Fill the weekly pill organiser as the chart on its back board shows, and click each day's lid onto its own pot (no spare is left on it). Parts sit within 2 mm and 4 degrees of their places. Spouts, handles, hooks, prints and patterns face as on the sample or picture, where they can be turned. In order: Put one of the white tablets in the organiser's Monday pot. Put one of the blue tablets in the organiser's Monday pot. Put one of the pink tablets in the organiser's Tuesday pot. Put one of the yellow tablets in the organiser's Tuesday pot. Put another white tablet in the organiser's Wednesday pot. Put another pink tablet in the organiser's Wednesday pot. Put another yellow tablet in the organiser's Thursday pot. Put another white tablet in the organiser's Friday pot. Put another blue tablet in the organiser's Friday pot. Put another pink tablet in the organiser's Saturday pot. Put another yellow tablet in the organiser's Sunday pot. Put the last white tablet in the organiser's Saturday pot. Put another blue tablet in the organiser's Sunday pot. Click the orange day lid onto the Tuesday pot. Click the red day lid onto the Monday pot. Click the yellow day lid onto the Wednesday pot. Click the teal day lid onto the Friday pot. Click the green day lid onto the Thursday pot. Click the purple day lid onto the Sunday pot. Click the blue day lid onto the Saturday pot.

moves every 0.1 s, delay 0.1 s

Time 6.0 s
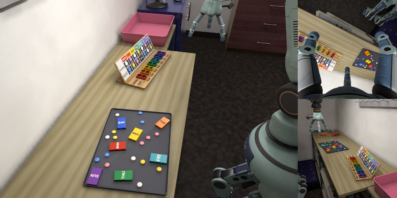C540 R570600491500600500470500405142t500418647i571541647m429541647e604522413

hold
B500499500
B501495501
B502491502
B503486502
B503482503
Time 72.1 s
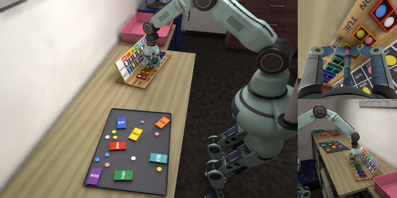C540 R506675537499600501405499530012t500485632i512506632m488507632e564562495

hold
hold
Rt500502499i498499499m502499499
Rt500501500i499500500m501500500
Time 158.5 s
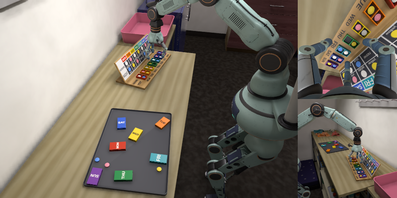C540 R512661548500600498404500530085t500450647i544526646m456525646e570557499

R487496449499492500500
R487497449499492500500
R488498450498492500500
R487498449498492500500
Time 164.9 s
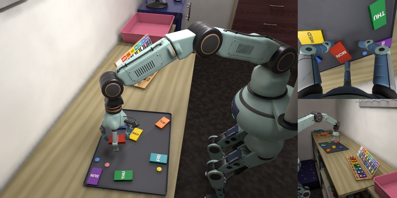C540 R471667389500599486417493445070t500456646i535520646m460523647e548578425

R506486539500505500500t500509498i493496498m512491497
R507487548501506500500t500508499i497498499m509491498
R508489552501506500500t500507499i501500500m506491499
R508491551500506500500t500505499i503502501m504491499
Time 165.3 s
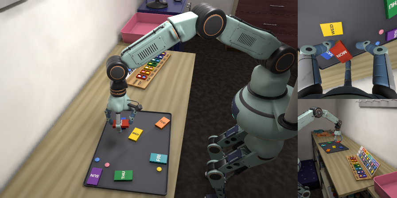C540 R474661407499599487413492451064t500456646i529516645m464524646e551566434

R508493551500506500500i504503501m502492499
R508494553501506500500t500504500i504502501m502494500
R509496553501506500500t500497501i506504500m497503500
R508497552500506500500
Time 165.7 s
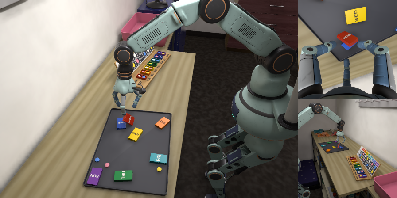C540 R477658430497599487409492459061t500460645i533519646m465517646e555556446

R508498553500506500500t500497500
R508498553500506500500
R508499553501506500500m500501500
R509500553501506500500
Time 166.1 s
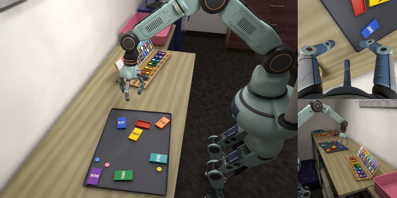C540 R481658453496599486406491468070t500457646i537522646m463521645e558552456

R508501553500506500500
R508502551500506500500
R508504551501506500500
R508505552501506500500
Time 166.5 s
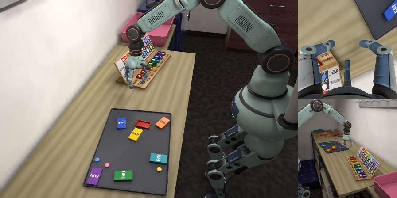C540 R485658476494599487403491477070t500457646i537522646m463521645e561550467

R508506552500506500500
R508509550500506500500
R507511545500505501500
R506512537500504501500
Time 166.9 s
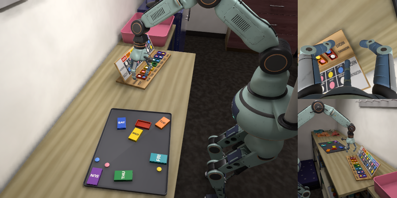C540 R489662499493599487401491486070t500457646i537522646m463521645e561553477

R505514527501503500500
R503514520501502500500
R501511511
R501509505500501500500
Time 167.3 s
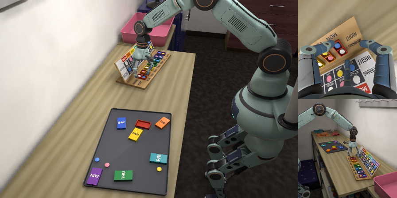C540 R490667510492599487401490490070t500457646i537522646m463521645e561558484

hold
hold
hold
hold
R500494499t500494501i505503501m495503501
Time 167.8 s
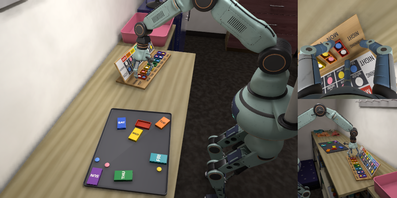C540 R491669510492599487401490490070t500457646i537522646m463521645e560559485

R501487497500501500500t500492501i507504501m493504501
R503481491500502499500
R506477483500504498500
R509478473500507497500
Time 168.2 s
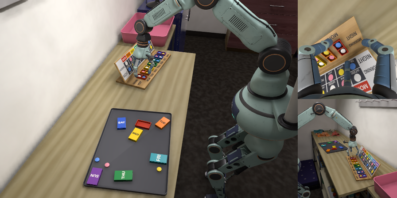C540 R491664509492599488401491492083t500450647i543525647m457525646e562556483

R513481464500509497500
R515486457500511496500
R516490454499512495500
R517495452499512495500
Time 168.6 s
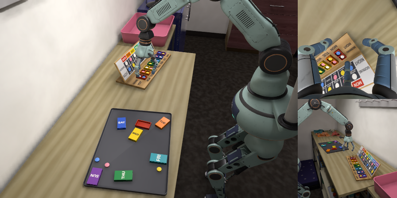C540 R496656494495599489400495505085t500449647i544526647m456525646e567545475

R517498452500512495500
R517501452500512495500
R517503452500513496500
R517505452500513496500
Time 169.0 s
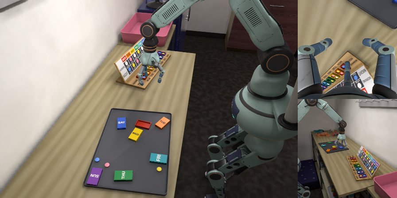C540 R504655473500599490403502524085t500449647i544526647m456525646e571539465

R517506452500512495500
R516508453500512495500
R516510453500512496500
R517512452500512496500
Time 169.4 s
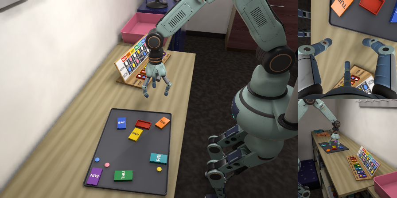C540 R511657451504599491409508542085t500449647i544526647m456525646e573536456

R517513454501512496500
R515514458501511496500
R513515463500510496500
R510516472500508497500
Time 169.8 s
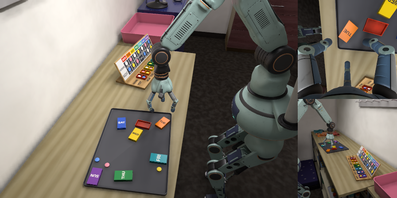C540 R519663431508599492419511557085t500449647i544526647m456525646e572537447

R507515479500505498500
R504512488500503499500
R502510494
R501506498
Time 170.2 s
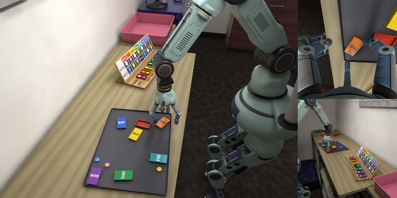C540 R522669422511599491425514565085t500449647i544526647m456525646e569540442

hold
hold
R500506500
R500511500
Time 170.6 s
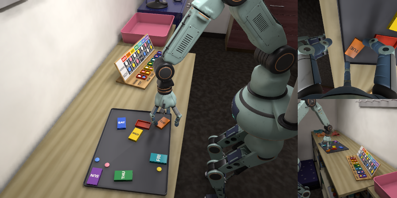C540 R522671421511599491425514565085t500449647i544526647m456525646e568541442

R500513500
R500512500
R500509500
R500505500
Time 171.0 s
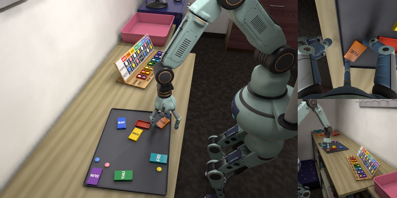C540 R522676421511599491425514565085t500449647i544526647m456525646e565544441

R500503500
hold
hold
Rt500505500i496497500m504497500
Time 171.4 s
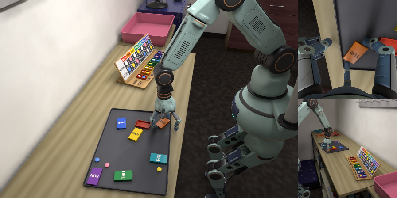C540 R522678421511599491425514565085t500449647i544526647m456525646e564545441

hold
Rt500505500i496497500m504498500
Rt500502500i499500500m501500500
Rt500504499i495497499m506497499
Rt500508499i488494498m512494498
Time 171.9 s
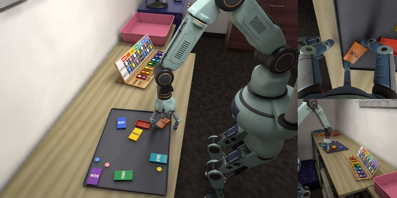C540 R522678421511599491425514565076t500454647i540523647m459523646e565545441

Rt500513497i482490496m518490496
Rt500499499i498500499m502500499
R500499500t500495500
R500496500i498504499m502503499
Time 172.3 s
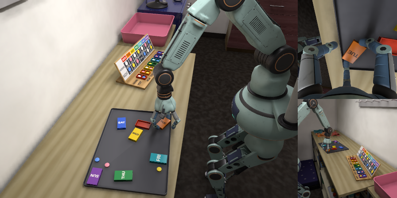C540 R522678421511599491425514565065t500464644i539518646m462519646e565545441

R500492500i496503499m503502499
R500489500
R500487500i495501499m504501500
R500488500
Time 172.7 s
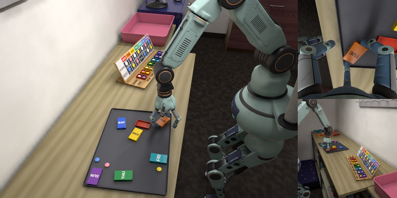C540 R522674421510599491425514565073t500457645i539523645m460522645e566543442

R500491500i495499500m505500500
Ri495498500m506499500
hold
Rm507498499
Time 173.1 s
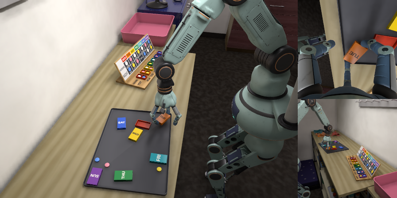C540 R522671421510599491425514565073t500457645i539523645m460523646e568541442

Ri494498499m507498499
R500499501
R499494503500498500500i493498499
R499488507500496501500m507498499
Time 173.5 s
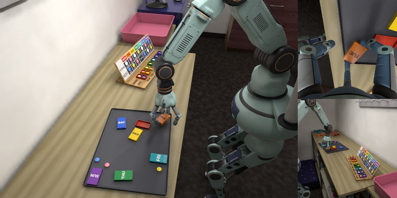C540 R522670421511599491425514565072t500457645i539522645m461523646e568541442

R497486515500493501500i492498499m508498499
R496487523500489501500
R493487531500486501500m508498499
R492489536500483502500i491498499m509498499
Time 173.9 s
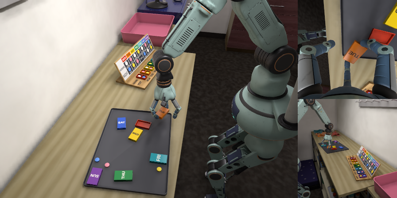C540 R521665428510599492418513556072t500457645i539522645m461522645e571538445

R492491538501482502500
R493492538501482502500m509498499
R493493538501482501500i490498499
R492495537501482501500m510497499
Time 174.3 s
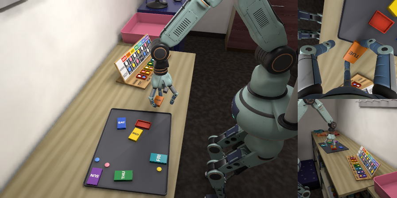C540 R518661444509599495406510532072t500457645i539522645m461522645e573536452

R492496537501482502500
R492497538501481501500i490498499
R492497538501481501500i489498499
R492498537501482501500m511498499
